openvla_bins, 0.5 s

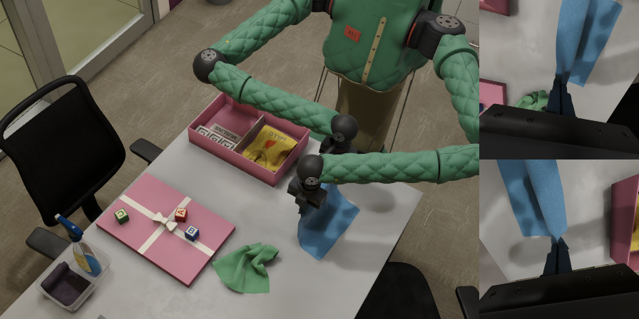R 317 32 1779, -1 61 79, -83 -45 33, 2. L 202 156 1663, -1 61 79, 83 45 -34, 2. Base. Camera 2324, 1 -61 -79

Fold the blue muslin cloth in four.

104 127 153 128 128 128 0 105 127 153 128 128 128 0 128 128 128
